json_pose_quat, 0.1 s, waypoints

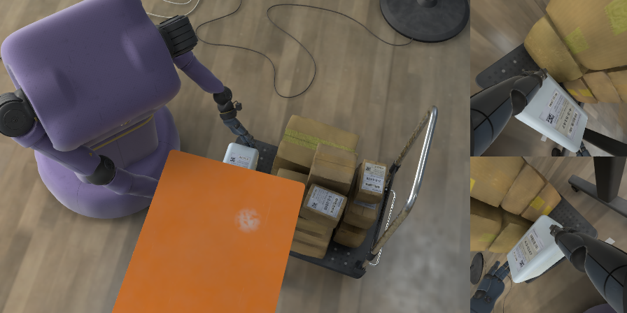R 402 228 302, -48 84 -24, 67 17 -72, 29, tips 51 88 63, 26 132 81, 7 132 81. L 361 384 291, 77 -60 -21, -27 -60 75, 30, tips 51 -88 64, 26 -133 80, 7 -133 80. Camera 1188 -223 2316, -36 26 -90, 53 85 3
{"right": {"position": [0.402, 0.228, 0.302], "rotation": [0.612, -0.639, -0.461, -0.068], "gripper": 0.029, "thumb": [0.051, 0.088, 0.063], "index": [0.026, 0.132, 0.081], "middle": [0.007, 0.132, 0.081]}, "left": {"position": [0.361, 0.384, 0.291], "rotation": [0.439, 0.773, 0.083, 0.449], "gripper": 0.030, "thumb": [0.051, -0.088, 0.064], "index": [0.026, -0.133, 0.080], "middle": [0.007, -0.133, 0.080]}}

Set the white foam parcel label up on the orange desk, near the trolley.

{"right": {"position": [0.391, 0.233, 0.305], "rotation": [0.623, -0.628, -0.463, -0.058], "gripper": 0.026, "thumb": [0.052, 0.088, 0.064], "index": [0.026, 0.130, 0.085], "middle": [0.007, 0.130, 0.085]}, "left": {"position": [0.363, 0.375, 0.294], "rotation": [0.454, 0.766, 0.074, 0.450], "gripper": 0.028, "index": [0.026, -0.130, 0.083], "middle": [0.007, -0.130, 0.083]}}
